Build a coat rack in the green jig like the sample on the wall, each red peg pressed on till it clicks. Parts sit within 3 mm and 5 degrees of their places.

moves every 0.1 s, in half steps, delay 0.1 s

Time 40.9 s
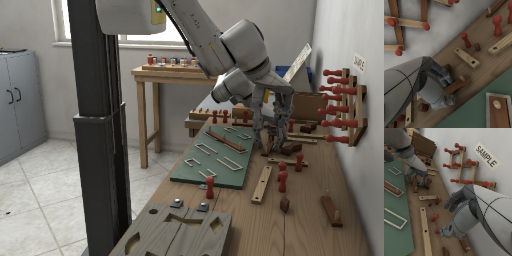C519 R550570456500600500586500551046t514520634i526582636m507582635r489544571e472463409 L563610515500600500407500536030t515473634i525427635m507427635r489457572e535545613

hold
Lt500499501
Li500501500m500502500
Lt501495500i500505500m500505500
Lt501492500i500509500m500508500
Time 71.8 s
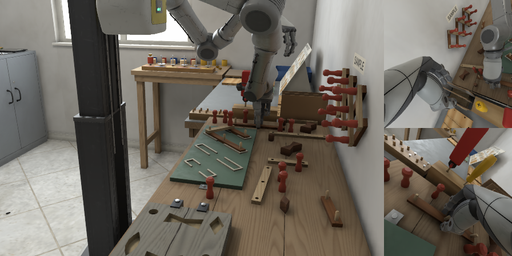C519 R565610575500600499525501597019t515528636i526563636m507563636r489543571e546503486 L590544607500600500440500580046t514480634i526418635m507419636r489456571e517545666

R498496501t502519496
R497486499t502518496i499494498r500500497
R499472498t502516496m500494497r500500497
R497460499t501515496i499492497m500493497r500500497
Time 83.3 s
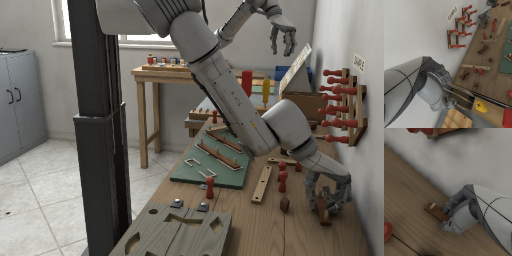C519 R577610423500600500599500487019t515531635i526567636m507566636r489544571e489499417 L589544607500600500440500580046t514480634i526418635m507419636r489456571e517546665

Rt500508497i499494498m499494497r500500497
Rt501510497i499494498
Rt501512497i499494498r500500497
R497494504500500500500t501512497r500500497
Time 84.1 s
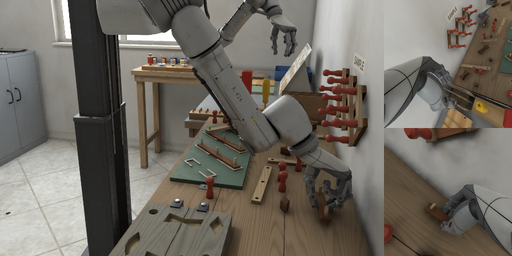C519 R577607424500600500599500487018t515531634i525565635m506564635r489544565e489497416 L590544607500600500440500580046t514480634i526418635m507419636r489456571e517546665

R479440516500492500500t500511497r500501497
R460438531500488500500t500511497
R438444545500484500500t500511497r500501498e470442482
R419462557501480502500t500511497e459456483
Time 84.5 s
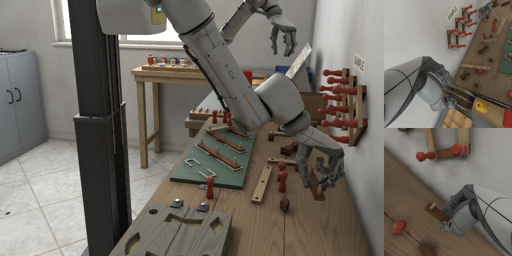C519 R571595428500600500600500494018t515531634i525565635m506564635r489545561e485486413 L590544607500600500440500580046t514480634i526418635m507419636r489456571e517546665

R408480565501476502500t500511497r500501499e447478485
R403494570501474502500t500511497e443492487
R402500571503472501500t500511497e450500491
R400504572503472501500t500511497e455500492
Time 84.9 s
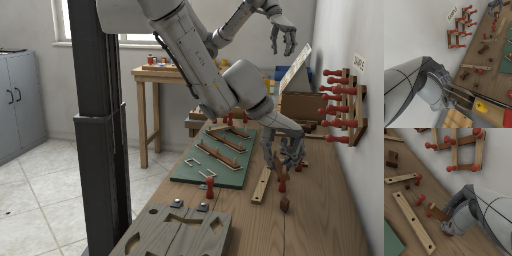C519 R552591442500600499599500512018t515531634i525565635m506564635r489546560e474479409 L590544607500600500440500580046t514480634i526418635m507419636r489456571e517545665

R402502571500472500500t500511497
R402504571501470502500t500511497
R402502571503472501500t500511497
R403506570503474501500t499511497
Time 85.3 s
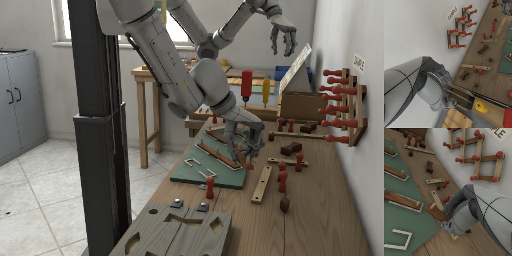C519 R531592456500600499595500532018t515531634i525565635m506564635r489546560e464479407 L590544607500600500440500580046t514480634i526418635m507419636r489456571e518546665

R410510564501476502500t499511497
R422518558501480502500t499511497e491516500
R433526549501484502500t499511497
R450532538501488502500t499511497
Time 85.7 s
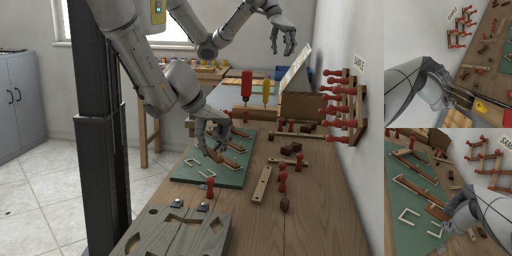C519 R515594467501600499589500545018t515531634i525565635m506564635r489546560e458481407 L589544607500600500440500580046t514480634i526418635m507419636r489456571e517546665

R466536525501492502500t499511497
R480534513t499511497
R490526507500498500500t499511497
R497514504t499511497
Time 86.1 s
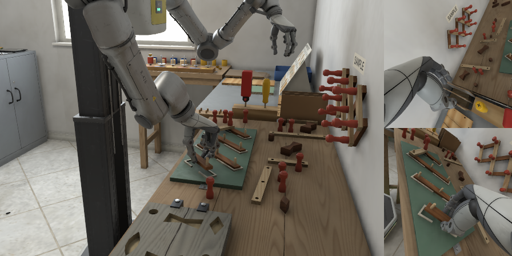C519 R507602473500600500586500551018t515531634i525565635m506564635r489546560e457488408 L590544607500600500440500580046t514480634i526418635m507419636r489456571e517546665

Rt499511497
R498498501t499511497
Rt499511497
Rt499511497
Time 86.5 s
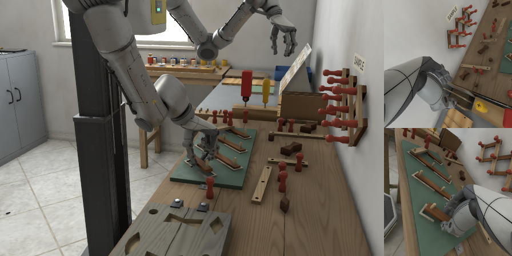C519 R507603473500600500586500551018t515531634i525565635m506564635r489546560e458490408 L590544607500600500440500580046t514480634i526418635m507419636r489456571e517546665

Rt499511497
R498500501502496499500t498511497
R500502500501490497500t498511497
R500504500499490498500t498511497
R503504501500494500500t498511497
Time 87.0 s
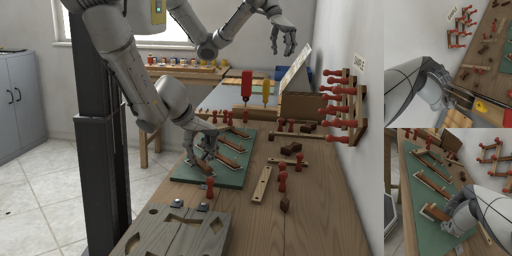C519 R507603473500600500585499553018t515531634i525565635m506564635r489546560e457490408 L590544607500600500440500580046t514480634i526418635m507419636r489456571e517546665

R503506501t498511497
R500508500t498511497
R498506501t498511497
R498506501t498511497
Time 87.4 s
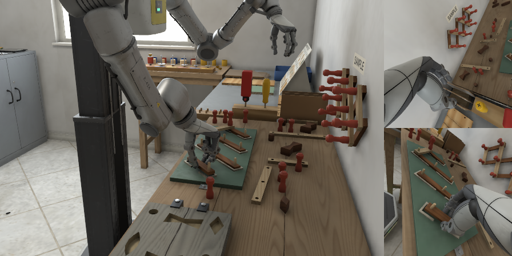C519 R508605473501600500583499556018t515531634i525565635m506564635r489546560e457492408 L590544607500600500440500580046t514480634i526418635m507419636r489456571e517546665

R497504504t498511497
R496502502t498511497
R495502503t498511497
R495502503t498511497
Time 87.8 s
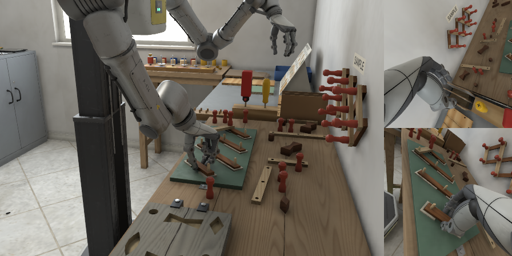C519 R508606473501600500583499556018t515531634i525565635m506564635r489546560e457493408 L590544607500600500440500580046t514480634i526418635m507419636r489456571e517546665

R493500504t498511497
R495500503t498511497
Rt497511497
R498500501t497511497
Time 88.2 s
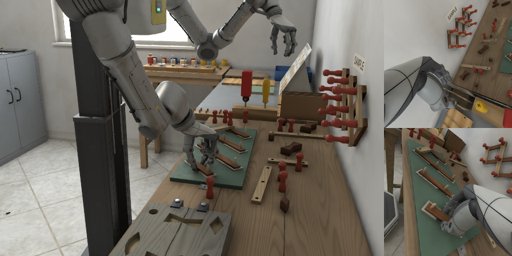C519 R507607473501600500583499556018t515531634i525565635m506564635r489546560e456493408 L590544607500600500440500580046t514480634i526418635m507419636r489456571e517546665

R501500502t497511497
Rt497511497
Rt497511497
Rt497511497
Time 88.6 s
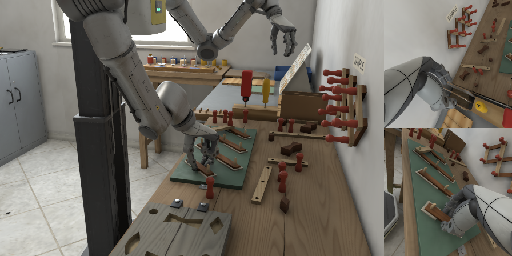C519 R507607473500600500583499556018t515531634i525565635m506564635r489546560e457493409 L590544607500600500440500580046t514480634i526418635m507419636r489456571e517546665

Rt497511497
Rt497511497 Le502484521
Rt497511497 Le504452563
Rt497511497 Le506424588
Rt497511497 Le507412589
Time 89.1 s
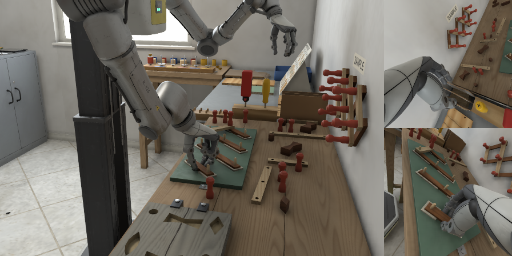C519 R507607473500600500583499556018t515531634i525565635m506564635r489546560e457493409 L590544607500600501440500580046t514480634i526418635m507419636r489456571e518541671

Rt497511497 Le509404581
Rt497511497 Le511400571
Rt496511497 Le512396561
Rt496511497 Le513396550
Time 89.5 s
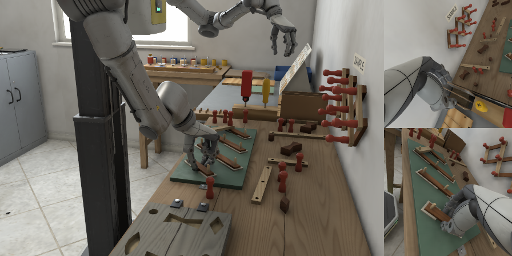C519 R507607473501600500583499556018t515531634i525565635m506564635r489546560e457493409 L590544607500600501440499580046t514480634i526418635m507419636r489456571e520521689

Rt496511497 Le514398538
Rt496511497 Le515400528
Rt496511497 Le516404521
Rt496511497 Le517410511
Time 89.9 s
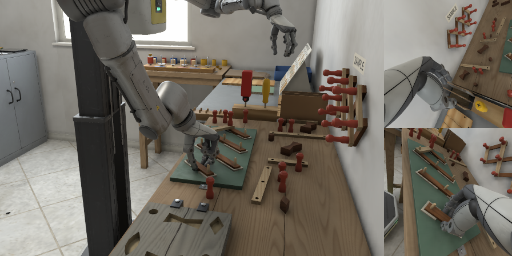C519 R507607473501600500583499556018t515531634i525565635m506564635r489546560e457493409 L590544607500600501440499580046t514480634i526418635m507419636r489456571e522500697

Rt496511497 Le516416505
Rt496511497 Le514420501
Rt496511497 Le514428497
Rt496511497 Le515434494
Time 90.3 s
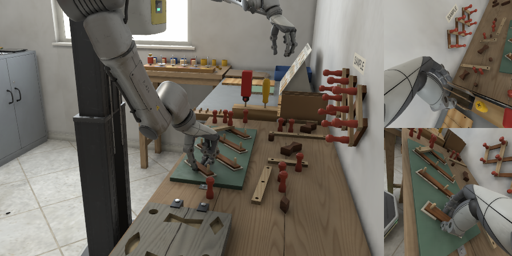C519 R507607473501600500583499556018t515531634i525565635m506564635r489546560e457493409 L590544607500600500440500580046t514480634i526418635m507419636r489456571e525481699

Rt496511497 Le511452492
Rt496511497
Rt496511497
Rt495511497
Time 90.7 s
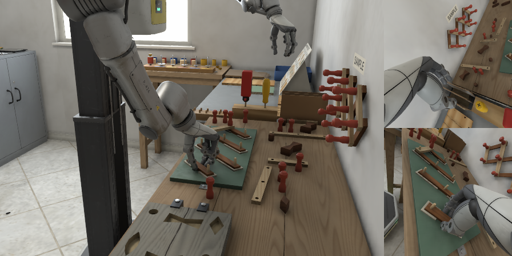C519 R507607473501600500583499556018t515531634i525565635m506564635r489546560e457493409 L590544607500600500440500580046t514480634i526418635m507419636r489456571e527471698

Rt495511497
Rt496509498i500496499m500496499 Lt500501500i500499500m500499500
Rt499503500i500498500m500499500 L498500488t499504500i500496500m500495500
R498502501t500499500i500501500m500501500 L499504473500502500500t499508500i500492500m500492500
L503510455500510500500t499509500i500491500m500491500
R497502499t500499500i500501500 L506518440500518500500i500494500
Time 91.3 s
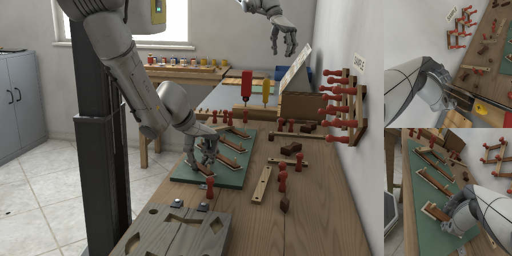C519 R507607473501600500583499556019t515530634i526566636m507565635r489546560e457493409 L590545604500600500440500580054t513484634i526414635m507414636r489456571e529473697

Rt500498500i500501500m500501500 L511532426500528500500
R497500499t499496500i500503500m500503500 L514548420500536500500
R498490501t499492500i500509500m500509500r500499503 L519568422500544500500
R500476500t498488500i500515500m500513500r500499506 L523582429499550498500
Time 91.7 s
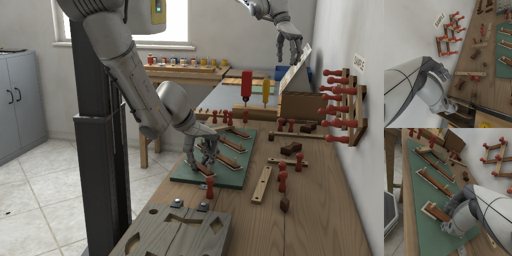C519 R507607473501600500583499556021t515529634i526567635m507566635r489546560e457493409 L592550592500600500454500589065t512490634i526408635m507408636r489456571e541479687

R502458499m500512500r500499506e508460494 L526590438499552498500
R504440498t499496500i500506500r500499506 L527594445499554498500
R512424493t500501500r500499505 L528594446499552498500
R520412487r500499504 L527594445499546498500
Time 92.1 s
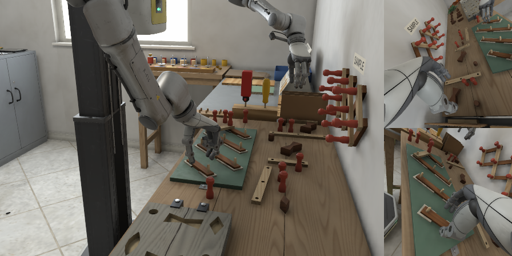C519 R508599473501600500583499556047t513518634i526582635m507581635r489545567e457485407 L599571575499600500494500600065t512490634i526408635m507408636r489456571e554488667

R536408478 L523592445499534498500
R548414470 L516588444501524497500
R553428467 L499572446501512497500e505552416
R554444469 L482550449e503532442
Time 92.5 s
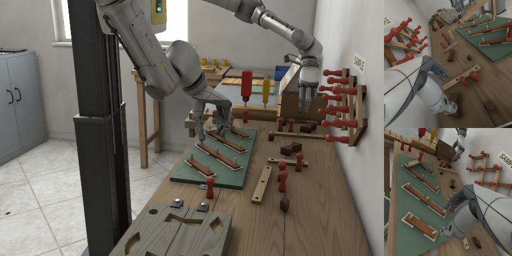C519 R516580468501600500583499556045t514520634i526582635m507581635r489544571e455469407 L604592562499600500521500598065t512490634i526408635m507408636r489456571e559505645

R550458471500500500500 L476528451e501520459
R541468476 L480514454e502514461
R531484481 L488504461
R520496487 L493502470
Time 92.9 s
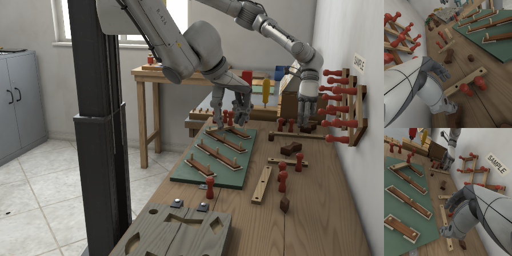C519 R526571461500600501583500557045t514520634i526582635m507581635r489544571e457461408 L600600551499600500522500597065t512490634i526408635m507408636r489456571e559510635

R511500494 L497500486
hold
hold
R497498504
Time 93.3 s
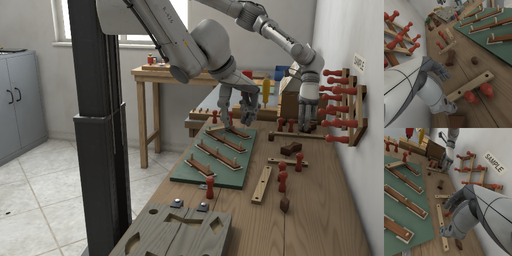C519 R530571459500600501583500556045t514520634i526582635m507581635r489544571e458461408 L600600546500600500522500598065t512490634i526408635m507408636r489456571e559511632

hold
hold
L499498503
R496500502 L500498504
L498498505
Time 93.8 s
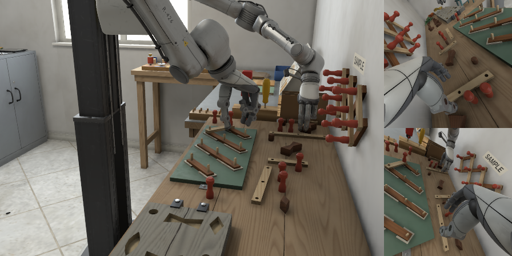C519 R530571459500600500583500556045t514520634i526582635m507581635r489544571e458461408 L600600547500600500522500598065t512490634i526408635m507408636r489456571e559511632

hold
hold
hold
L498516501t501497500i500503500m500503500
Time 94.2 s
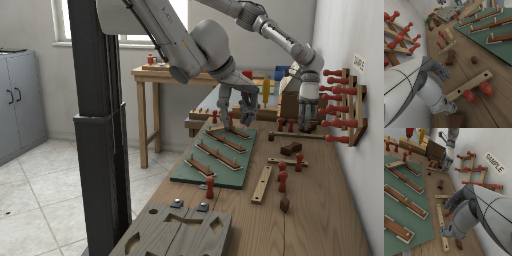C519 R529571459500600500583500556045t514520634i526582635m507581635r489544571e458461408 L600600547500600500522500598065t512490634i526408635m507408636r489456571e559511632

L499534503t501493500i500506500m500507500
L497540504t502490500i500509500m500510500
L496536502t502489500i500510500m500511499
L497524504t502490500i500511500m500511499
